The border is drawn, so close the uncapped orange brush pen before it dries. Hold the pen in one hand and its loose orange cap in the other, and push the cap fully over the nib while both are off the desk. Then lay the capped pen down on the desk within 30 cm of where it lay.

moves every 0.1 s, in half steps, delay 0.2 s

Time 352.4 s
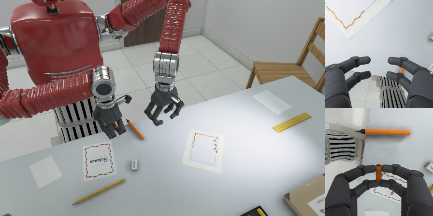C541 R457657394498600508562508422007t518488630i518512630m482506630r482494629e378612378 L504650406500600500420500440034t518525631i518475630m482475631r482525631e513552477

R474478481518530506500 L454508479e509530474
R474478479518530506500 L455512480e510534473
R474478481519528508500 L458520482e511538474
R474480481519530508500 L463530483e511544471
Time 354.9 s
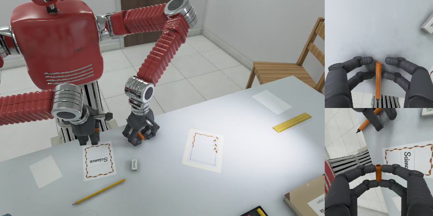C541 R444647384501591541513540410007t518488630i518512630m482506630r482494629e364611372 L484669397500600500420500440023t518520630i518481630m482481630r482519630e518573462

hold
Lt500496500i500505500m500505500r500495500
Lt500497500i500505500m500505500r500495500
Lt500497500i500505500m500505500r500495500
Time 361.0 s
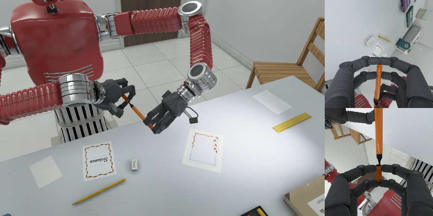C541 R471624404541562567438573470007t518488630i518512631m482506630r482494629e370612374 L492636378432561460475429434000t518506629i518496629m482489629r482512629e531583482

L490494510
L490492510500500500500
R500498500 L491492509t500494496i500510493m500511494r500488494
L490492507t500493495i500512492m500512493r500487493
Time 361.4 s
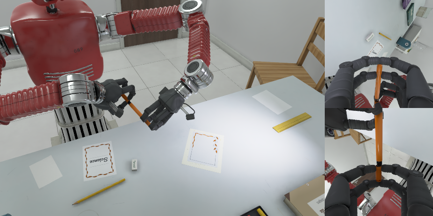C541 R471624405541562567438573470007t518488630i518512630m482506630r482494629e370612374 L490635381432561460475429434000t518507629i518496629m482489629r482512629e531582485

Lt500492494i500513491m500514492r500485491
hold
Lr500486492
Lt500492495
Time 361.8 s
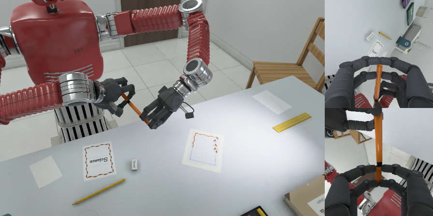C541 R471624405541562567438573470007t518488630i518512630m482506630r482494629e369612374 L490634381432561460475429434000t519506629i518496629m482489629r482511629e531581486

hold
L496496502
L500498497
L504498495
L504498495
hold
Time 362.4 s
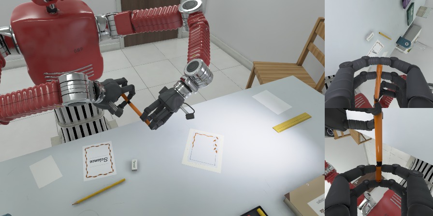C541 R471624405541562567438573470007t518488630i518512630m482506630r482494629e369612374 L490635381432561460475429434000t519506629i518496629m482489629r482511629e531581485

hold
Lt500495497i500509495m500509495r500490495
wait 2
L502498501
L503498502
hold
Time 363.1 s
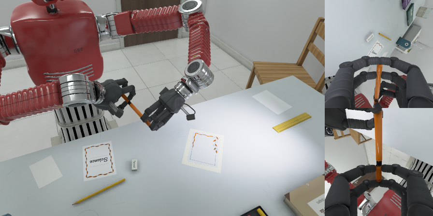C541 R471624404541562567438573470007t518488630i518512630m482506630r482494629e370612374 L491635380432561460475429434000t519507629i518496629m482489629r482512630e531582484

hold
hold
L502496501
hold
L498494503
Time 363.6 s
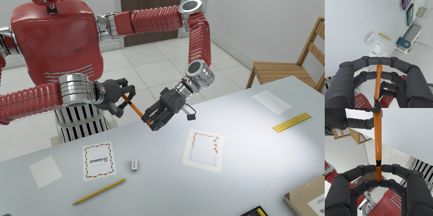C541 R471624404541562567438573470007t518488630i518512630m482506630r482494629e370612374 L491635380432561460475429434000t519507629i518496629m482489629r482512630e531582485

L496494505
L495494506
L495496506
L493494507
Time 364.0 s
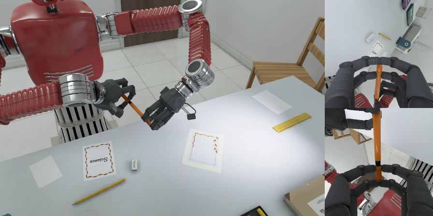C541 R471624404541562567438573470007t518488630i518512630m482506630r482494629e370612374 L491634381432561460475429434000t519507629i518496629m482489629r482512630e531582485

L491492509t500494496i500510493m500511494r500489494
Lt500493495i500512492m500512493r500487493
Lt500492494i500513491m500514492r500486491
L495496504
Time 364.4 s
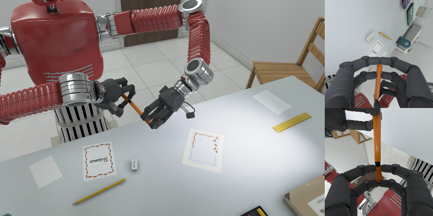C541 R471624405541562567439573470007t518488631i518511630m482506630r482494629e369612374 L490634382432561460475429434000t519507629i518496629m482489629r482512630e531581486

hold
Lr500486492
R499498502
R495496504
R494494505
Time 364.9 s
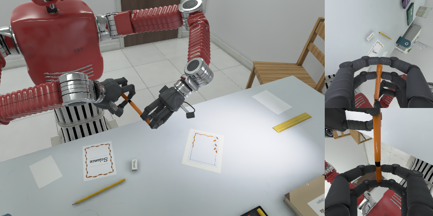C541 R471624405541562567439573470007t518488631i518511630m482506630r482494629e369612374 L490634382432561460475429434000t519506629i518496629m482489629r482511629e531581486

R493494507
hold
R498496503 Lt500493496i500511493m500511494r500488494
Lt500495497i500509495m500509495r500491495
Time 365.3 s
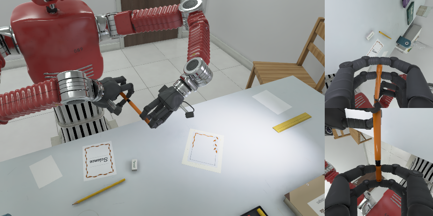C541 R470623406541562567438573470007t518488631i518511630m482506630r482494629e368612374 L490634382432561460475429434000t519506629i518496629m482489629r482511629e531581486

hold
Lr500490495
R500496503
hold
R502496501
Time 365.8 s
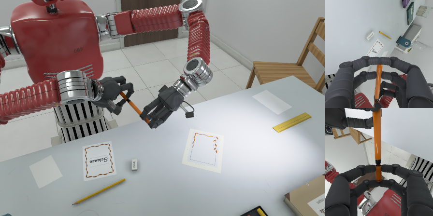C541 R470623406541562567438573470007t518488631i518511630m482506630r482494629e368612374 L490634382432561460475429434000t519507629i518496629m482489629r482512630e531581486

R501498498
hold
hold
hold
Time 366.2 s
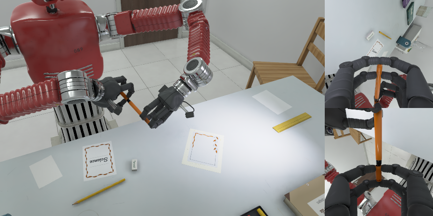C541 R470623406541562567439573470007t518488631i518511630m482506630r482494629e369612374 L490634382432561460475429434000t519507629i518496629m482489629r482512630e531581486

hold
R500498500
hold
R500500500
hold
R500498500
R500498500
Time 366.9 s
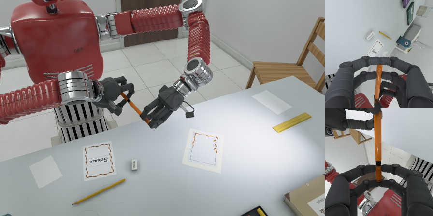C541 R470623406541562567438573470007t518488631i518511630m482506630r482494629e369612374 L490634382432561460475429434000t519507629i518496629m482489629r482512630e531581486

R500498500
R500498500
R500498500t500507495i500490495
R500498500
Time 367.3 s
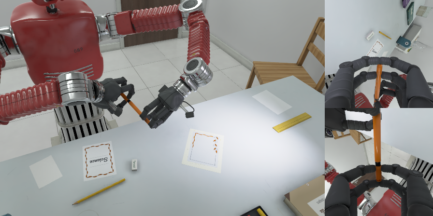C541 R471624405541562567438573470007t518488631i518511630m482506630r482494629e369613374 L490634382432561460475429434000t519507629i518496629m482489629r482512630e531581486

hold
hold
hold
R502496501 L498496503
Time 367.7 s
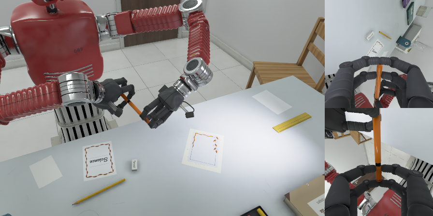C541 R471624405541562567438573470007t518488630i518511630m482506630r482494629e369613374 L490634382432561460475429434000t519507629i518496629m482489629r482512630e531581486

L498496503500502503500
R502498501 L498496503500504503500
R503498500 L495498504500504503500
R502498497 L495496504
R502498497 L495494506
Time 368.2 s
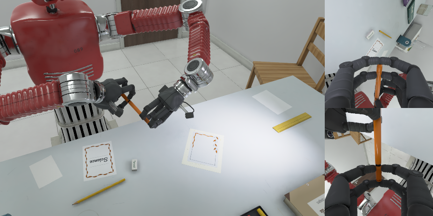C541 R471624405541562567438573470007t518488630i518511630m482506630r482494629e369612374 L489634382430560461475429435000t519507629i518496629m482489629r482512630e531581486

R502500497 L495492506t500494496i500510494m500510495r500489494
R505500496 L491494509t500493496i500511493m500511494r500488493
R507502493 L489494509t500492495i500513492m500513493r500486492
R507502490 L487492511502502501500i500513491m500514492r500485491
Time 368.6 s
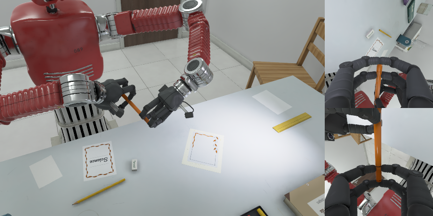C541 R472624405541562567439573470007t518488630i518511631m482506630r482494629e370612374 L489634383430560461475429435000t519507629i518496629m482489629r482512630e531582486

R505502489
R507504487 L483492510
R508504489 L483492510
R509504487 L483490513
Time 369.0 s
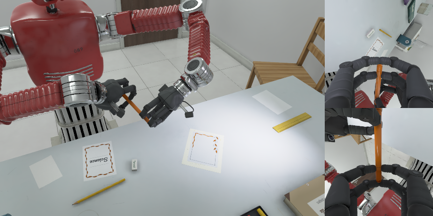C541 R472624404541562567439573470007t518488630i518511631m482506630r482494629e371612375 L489634383430560461475429434000t519507629i518496629m482490629r482512630e531581486

hold
L482492512
hold
hold
R503504490 L484492508
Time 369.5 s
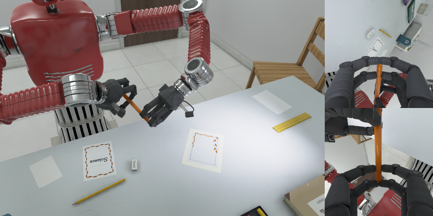C541 R472624405540562567439573470007t518488630i518512631m482506630r482494629e371612375 L489633383430560461476429434000t519507629i518496629m482490629r482512630e532581487

R499502494 L489494505500500497500
R497500498 L492496501498498496500
R497498500 L497496500498498496500
R496496502 L500498500
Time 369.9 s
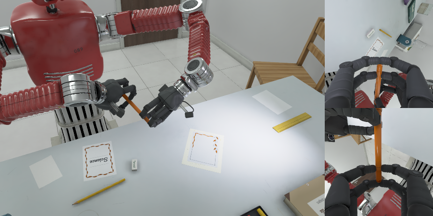C541 R472624404541562567439573470007t518488630i518511631m482506630r482494629e370612374 L489634383430560461475429434000t519507629i518496629m482490629r482512630e531581486

R498496503 L500498500
R498496503 L500498500
L502498501498498499500
Lt500493496i500511493m500511494r500488493
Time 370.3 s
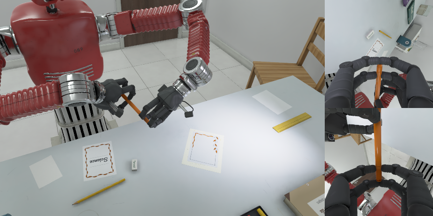C541 R471624405541562567438573470007t518488630i518512631m482506630r482494629e370613374 L489634382431561460475429434000t519507629i518496629m482490629r482512629e531581486

Lt500492495i500512492m500513493r500486492
Rt500505497i500492495m500493496r500507496 L500496500i500513491m500513492
Rt500502499i500497499m500497499r500502499
Rt500499500i500500501m500501500r500499500
Ri500501500
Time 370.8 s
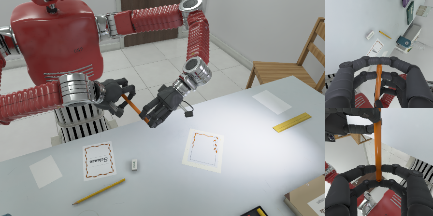C541 R471624405541562567438573470007t518488630i518512631m482506630r482494629e370613374 L489634382432561460475429435000t519507629i518496629m482490629r482512630e531581487

Rt500499500m500501500
Ri500501499m500501499r500499499 Lt500493496i500511493m500511494r500488493
Rt500497500i500503500m500503500r500497500 Lt500495497i500509495m500509496r500490495
Rt500493499i500507499m500509500r500491500
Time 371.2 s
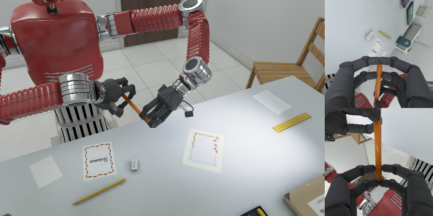C541 R471624405541562567438573470011t518487630i518513631m482507630r482493630e370613374 L489634382432561459475429435000t519507629i518496629m482490629r482512630e531581487

Rt500491500i500509500m500513501r500487501 Lm500509495
Rt500490502i500510500m500514501r500486501
Rt500494502i500506500
Rt500498500
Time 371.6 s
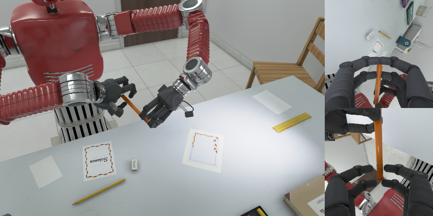C541 R471624405541562567438573470023t518480630i518519630m482515630r482485630e370613374 L489634382432561459475429435000t519507629i518496629m482489630r482512630e531581487

hold
Rr500499500
R498496499
R494488491t500497500i500503500m500504500r500497500
R487478481r500497500 L500498503501500498500
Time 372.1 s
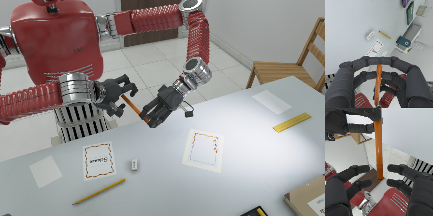C541 R471624405541562567438573470035t518475631i518525631m482524631r482475631e370613374 L489634382432561459475429435000t519507629i518496629m482489630r482512630e531581487

R479466468t500498500 L502504501505500494500
R473458459 L506510499508502486500
R466456458496504499500 L508516499511502478500
R463462466488508499500 L513524499515502472500
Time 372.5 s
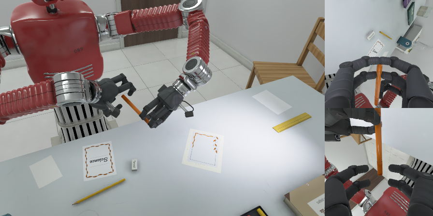C541 R469620401541562567438573470040t518472631i518528631m482528631r482473631e368611374 L490634382433563460473430434000t519507629i518496629m482489630r482512630e531580486

R464472479484512498500 L514526501518502468500
R467482491481514499500e453474486 L514528498519502467500
R470490498480514500500e451476489 L514528498518502468500e472472460
R471490499480514500500e454478492 L514528498518502468500t499494496i500510494m500510494r500489494e475484460
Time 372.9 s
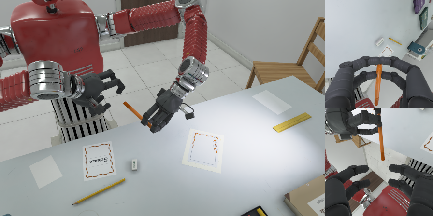C541 R462613393545566560437571469040t518472631i518528631m482528631r482472631e361606371 L493640382446578469460444428000t519507629i518496629m482489630r482512630e527573480

R473492500481514499500e456482493 L516528499518502468500i500510493r500488493e476490461
R473492500480514498500 L514528498516502467500m500511494e476492461
R472492502480514498500 L513528499516502467500e478498459
R472490502478514499500 L513528499518502468500e482512457
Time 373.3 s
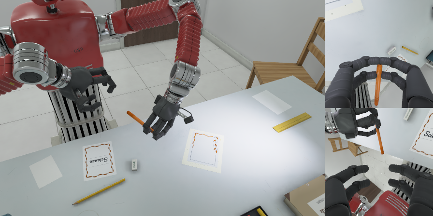C541 R456612392551574545434567465040t518472631i518528631m482528631r482472631e351601369 L497647382466592481448465422000t518507629i518496629m482489629r482512630e521569472

R471492499480514500500 L514532498518502468500i500511493m500511493e492534460
R471492499481514499500 L512534497515502469500t501493496e505558466
R472492502481514499500 L510540500512500477500m500512493e507560473
R473492503480514500500 L507544500508500486500t500493495i500512492r500487492e506550482
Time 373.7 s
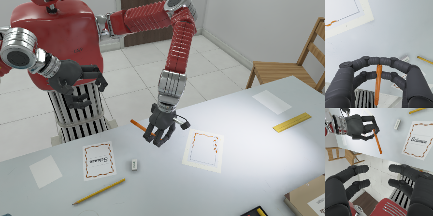C541 R450611391555579527431562463040t518472631i518528631m482528631r482472631e342596369 L500655381488599494441488420000t518507629i518496629m482489629r482512630e518572463

R479492502483510500500e470454508 L503538500e503538490
R484494501488508499500e463436513 L499532502
R490494500e477454511 L499522502
Re495486504 L499518502r500487493
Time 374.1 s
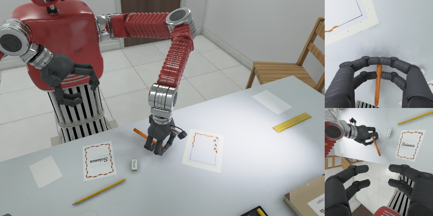C541 R445610390558581511427557461040t518472631i518528631m482528631r482472631e335590369 L503664381500600500440500420000t518507629i518496629m482489629r482512630e519583459

L500510500
L499506502
L499500502
hold
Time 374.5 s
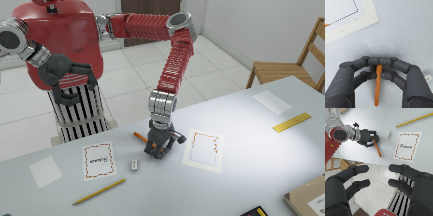C541 R444610390558581508427556462040t518472631i518528631m482528631r482472631e332584371 L503669381500600500440500420000t518507629i518496629m482489629r482512630e519585458

hold
Lt500492495m500513493r500487492
Li500513491m500513492r500486492
Lt500498497i500505495m500507495r500492495
Lt500509502i500491500m500495500r500504500
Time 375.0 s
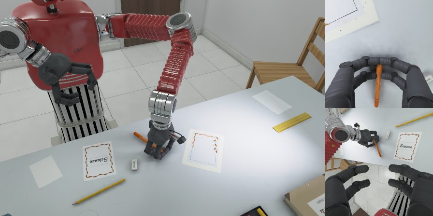C541 R444610390558581508427556462040t518472631i518528631m482528631r482472631e332584371 L502669381500600500440500420000t518507629i518496629m482489629r482512629e519586458

Lt500517503i500480502m500487502r500512502
Lt500517503i500480502m500486502r500514502
Lt500515502
Lt500511502r500508500
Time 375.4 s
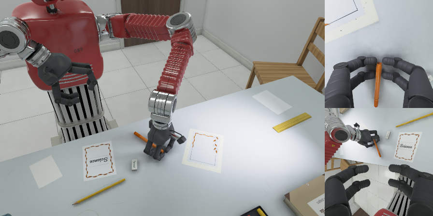C541 R444609390558581508427556462040t518472631i518528631m482528631r482472631e332584371 L503669381500600500440500420017t518517630i518484630m482482630r482518630e519585458

hold
L499500502
Lt501503501m500498501r500502501
L499496502t501504501i500498501m500496501
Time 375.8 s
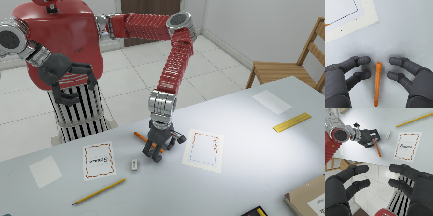C541 R444610390558581508427556462040t518472631i518528631m482528631r482472631e332584371 L503669381500600500440500420037t518528631i518475630m482475630r482527630e519585458

L499478502
L500458503497500498500t500502500r500499500
L500442510487500493500t499499500i500505498m500506498r500494498
L500440520478500489500t499493498i500512495m500513495r500488495e523468554
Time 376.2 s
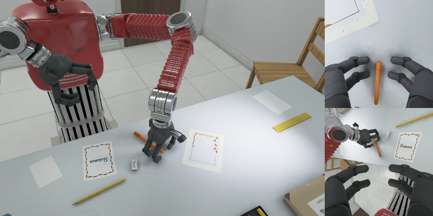C541 R444610390558581508427556462040t518472631i518528631m482528631r482472631e332584371 L503666381500600500440500420042t519532632i518474631m482472631r482528631e519585458

L502450524472500485500t500499499i500499500m500500499r500501500
L503458527467500484500t500498500r500504502
L503464527469500485500m500493502
L503466527469500485500
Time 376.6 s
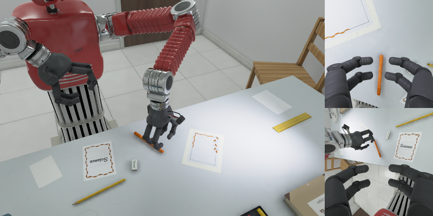C541 R444610390558581508427556462040t518472631i518528631m482528631r482472631e332584371 L503655384509598482440492421034t518528630i518478629m482478629r482523629e523578468

L503468527467500484500m500499501r500501500
L501466526467500484500i500499500
L501466526470500483500
L502468524472500485500e515512548
